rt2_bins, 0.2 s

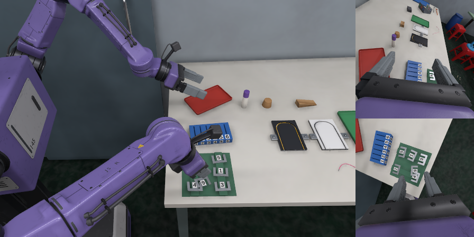R 594 -197 164, 37 25 -89, 40 -91 -9, 46. L 651 86 198, 87 -16 -47, -9 -98 16, 94. Camera 511 -571 746, 6 69 -72, 99 -13 -4

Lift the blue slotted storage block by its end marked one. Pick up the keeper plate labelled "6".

0 140 139 105 116 152 119 129 122 118 103 138 154 133 0
